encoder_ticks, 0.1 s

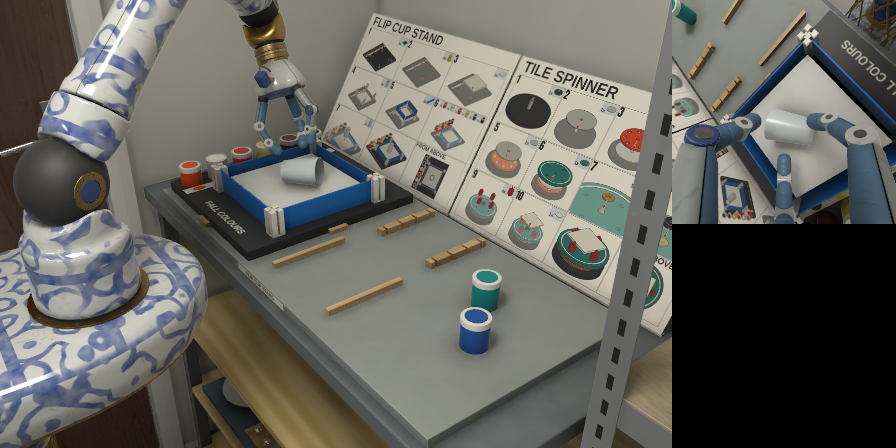R joints -23 42 17 79 -33 81 -56, 509 192 147, -1 -46 -89, -27 86 -44, 59, tips 0 -38 147, 33 19 147, -32 19 147. Torso joints 571. Base. Camera -85 -847 644, 47 73 -49, 83 -56 -3
1784,2526,2247,2952,1675,2968,1413,59,0,-38,147,33,19,147,-32,19,147,571,0,0,2048

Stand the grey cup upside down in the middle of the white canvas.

1724,2521,2224,2994,1599,2961,1456,59,0,-37,147,33,19,147,-33,19,147,571,0,0,2048
